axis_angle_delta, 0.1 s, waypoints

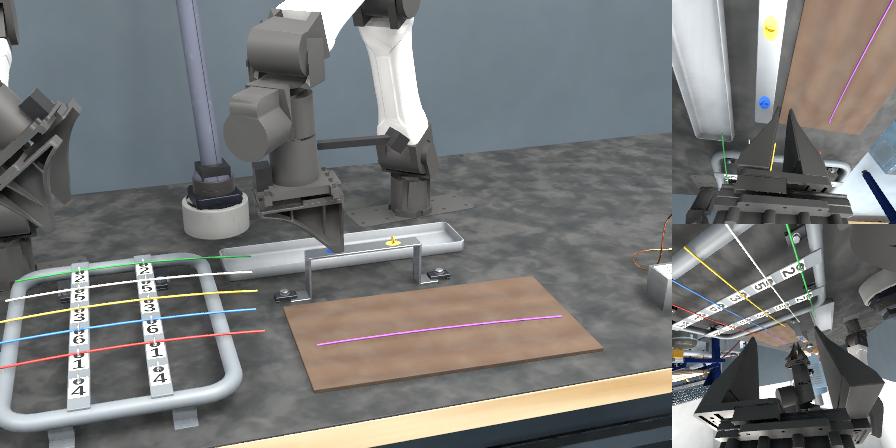R 198 -241 993, 16 61 -77, -94 34 7, 75. L 300 79 935, 1 5 -100, 99 -16 0, 13. Camera 1214 -282 1377, -86 34 -39, 37 93 -2

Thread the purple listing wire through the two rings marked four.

right position: 0.0 0.0 -0.1; rotation: -0.70 0.72 -0.04 0.3
left position: 1.5 1.3 -0.1; rotation: 0.99 -0.16 -0.06 3.9
